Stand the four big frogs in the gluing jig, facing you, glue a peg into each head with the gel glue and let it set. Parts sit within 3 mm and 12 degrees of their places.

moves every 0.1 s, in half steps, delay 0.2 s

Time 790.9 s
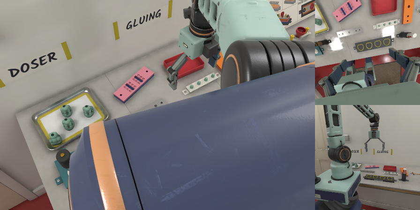C558 R529659379501600500582499557138e530559297

hold
B495500498
B482500494
B466500489
B454501485
B450501483
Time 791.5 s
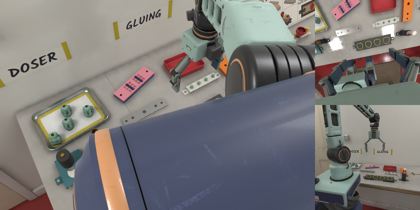C558 R533660376501600499583499556138e532559295

B456501485
B470500489
B486500495
hold
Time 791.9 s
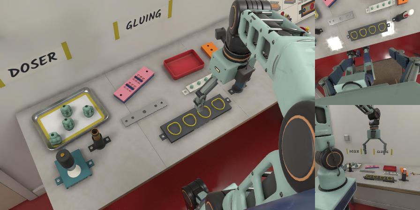C558 R548659358501600500585499552138e543559278

hold
hold
hold
hold
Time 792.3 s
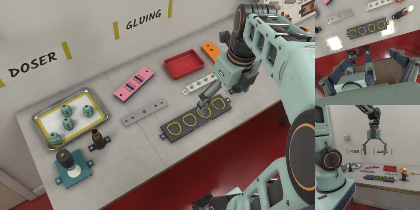C558 R549659357501600500586499552138e545559275

R470508502500502500460
R437518506500504500460
R413526508500504500460
R403530510500504500460
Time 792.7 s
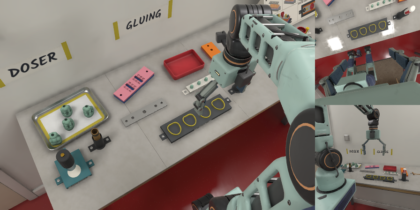C558 R545661358501600500586499551134e545559276

R397530510500506500460
R396530512500506503460
R396530512500506503460
R397530510500506503467
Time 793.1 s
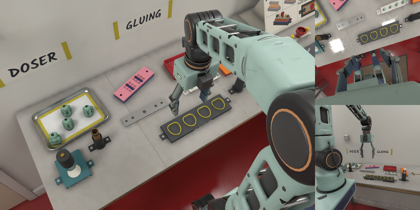C558 R523667360502600500588499547080e542559283

R394530510500506503500
R397530510501506501500
R396530512501506501500
R396530512500506503500
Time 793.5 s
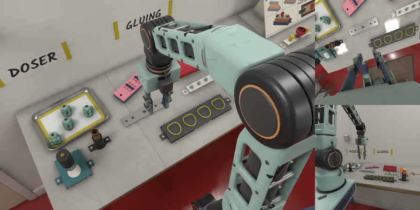C558 R500674363501600499590499543040e536561294

R396530512500506503500
R397530510501506501500
R397532510501506501500
R398532512500506503500
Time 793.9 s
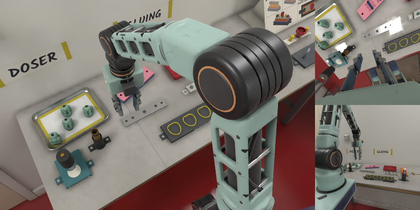C558 R477680365501600500592499539040e526565306

R396532512500506503500
R397534510501504501500
R400536510501504501500
R401538511500506503500
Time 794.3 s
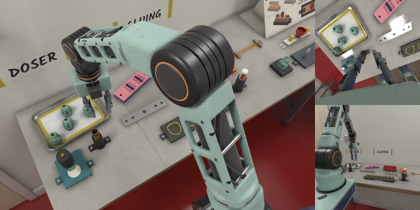C558 R454688368501600499594499535040e512574316

R403542513500506503500
R408546513501506501500
R428548509501504501500
R453544506501504501500
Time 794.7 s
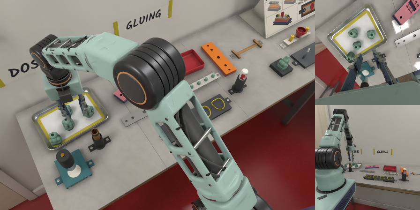C558 R433696370501600499595499531040e497587323

R480528503
R494512503
hold
hold
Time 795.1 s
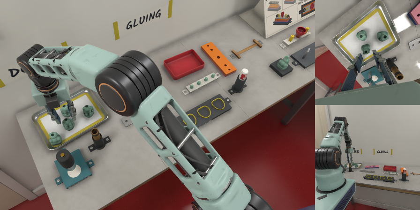C558 R424704371501600500596499528040e488597325

hold
R501500499
R500502500
R496514504500496500500
R493528507500494500500
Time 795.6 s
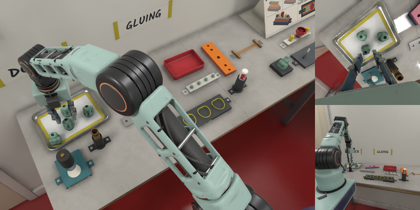C558 R424704372500600500596500529040e488597325

R495530506
R497522503
hold
hold
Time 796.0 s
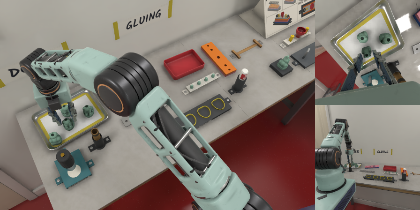C558 R423710373501600500595499531040e487600327

hold
R501500499
hold
R500500500500498500480
hold
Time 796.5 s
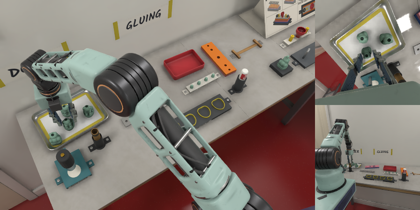C558 R423710373500600500595500531040e486601327

hold
hold
hold
hold
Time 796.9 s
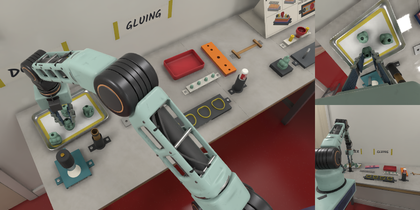C558 R423710373500600500595500532027e486601327

hold
R500500500500500500490
hold
hold
hold
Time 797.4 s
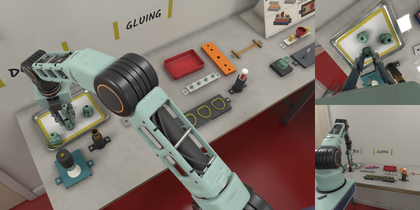C558 R423710373500600500595500532026e486601327

hold
R503474500
R508450500
R532438498500496500500
R558444497500494500500
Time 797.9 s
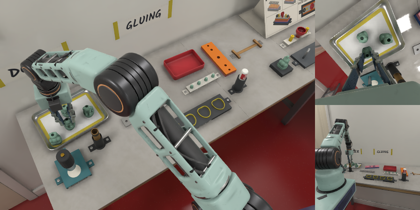C558 R423709373501600500595499532026e487600327

R581454496499494501500
R593466494500494500500
R599478494499494499500
R600484496499494499500
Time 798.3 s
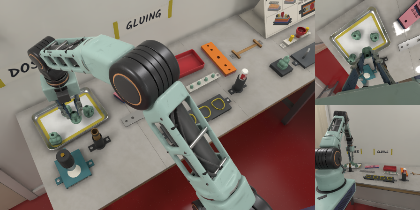C558 R435697372499600501594500535026e497587323

R602490497499494499500
R602494497500494497500
R603496496500494497500
R600498496500494497500
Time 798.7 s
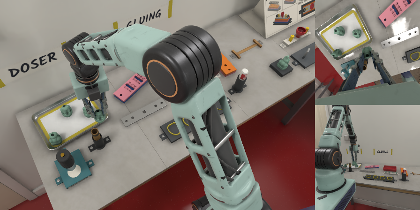C558 R457693371499600500592501539026e511576319

R603500496499494499500
R603502496500494500500
R600506496500494500500
R600508496500494497500
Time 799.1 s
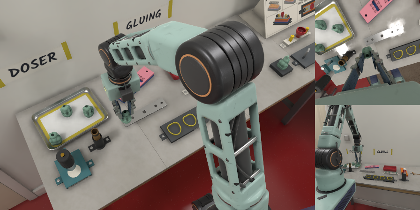C558 R480693369500600500590500544026e522570314

R600512496500494497500
R600516496501494499500
R596526497500494500500
R585534497499494499500
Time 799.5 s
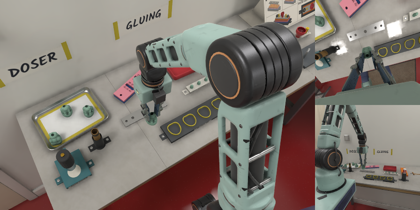C558 R501694368500600500588500548026e531566309

R557540498500496497500
R530540498501496499500
R511526500
hold
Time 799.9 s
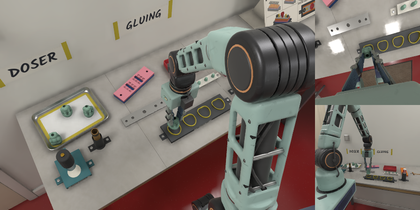C558 R519701367499600500586501552026e536566311

R500500500
hold
hold
hold
hold
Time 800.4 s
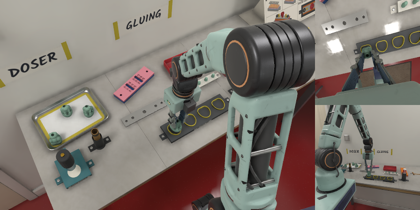C558 R521705367500600500585500553026e536567313

R497512500
R494524500500502500500
R496520499
R499508499
hold
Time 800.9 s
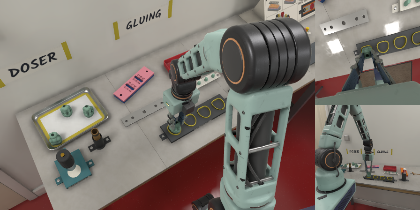C558 R520708367500600500585500552026e535568315

hold
hold
R500500500500500500513
hold
hold
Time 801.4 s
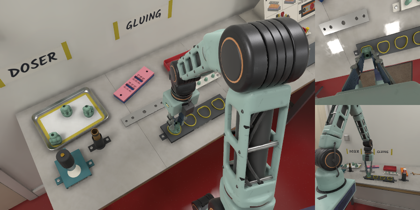C558 R520708367500600500585500552026e535568316

hold
hold
hold
R497482500
R490462502500502500500
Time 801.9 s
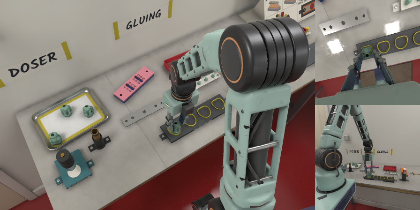C558 R520709367500600500585500552040e535568316

R463458507500504500500
R435466513500506500500
R414478518499508499500
R403484521499510499500
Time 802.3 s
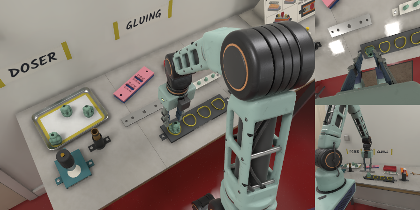C558 R514701368500600501587500550040e535567312

R397492521499510501500
R396494520499510501500
R397496521501510501500e458526530
R397500521501508501500
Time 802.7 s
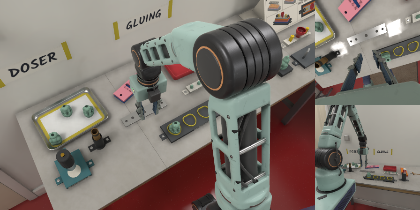C558 R493698373500600500590500544040e527569315

R395502522501508501500
R397502521500510500500
R397504521499510501500
R397506521500510503500
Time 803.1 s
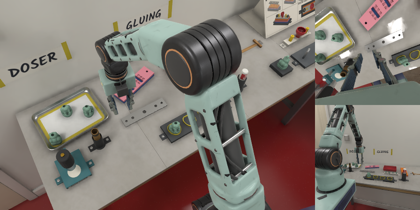C558 R470698378501600500593499537040e516576322

R399510523501510501500
R404514520501508501500
R428522515501506501500
R455524510501504501500
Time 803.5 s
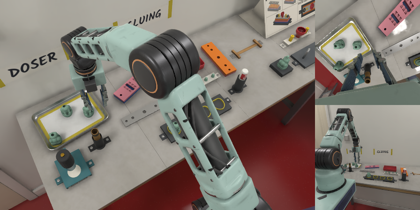C558 R448700383501600500595499530040e503586327

R479518505
R496508502500502503500
hold
R501500501
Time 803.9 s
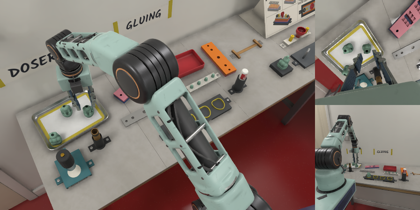C558 R439704384501600500596499527040e495595330

hold
R500500500
R500500500
R500504503500506500500
R499510504500512500500
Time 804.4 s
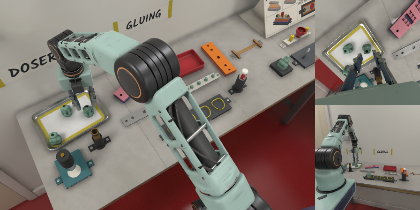C558 R439704385500600500596500527040e496594331

R497518506500514500500
R499522507500512500500
R499524504500508500500
R500520500
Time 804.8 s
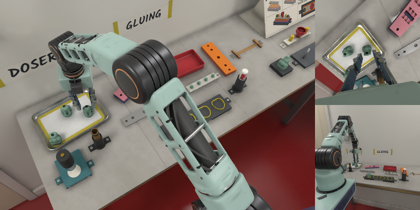C558 R439707386500600500598500519040e495596331

R500512500
R500504500
R500500500
hold
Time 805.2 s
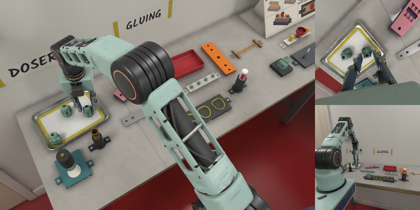C558 R439710386500600500599500516040e494598332

R500500500500500500480
R500500500
hold
hold
hold
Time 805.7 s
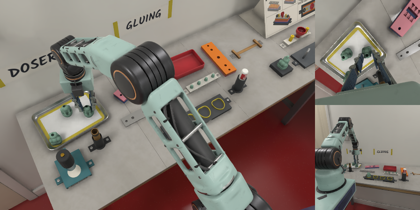C558 R439710386500600500599500516027e494598332

hold
hold
R500500500500500500490
hold
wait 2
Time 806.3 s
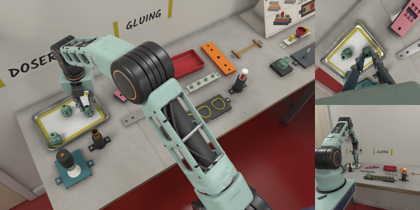C558 R439710386500600500599500516026e494598332

hold
R503474500500498500500
R510448498500496500500
R534438496500494500500
R559444495500492500500
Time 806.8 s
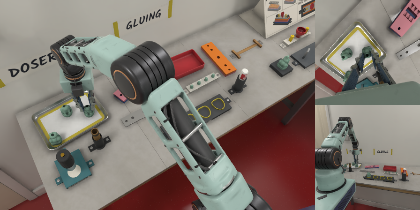C558 R439708386500600500599500517026e494597332

R580454493500490500500
R592466490499490499500
R597478490499490499500
R602486491500490497500
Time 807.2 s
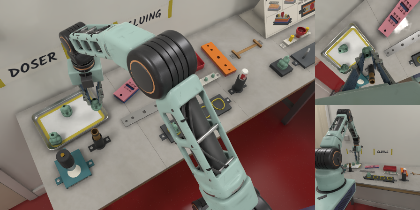C558 R451696385499600500597501523026e504585327

R602490491501490499500
R603494490500490500500
R603496490499490499500
R602498491499490499500
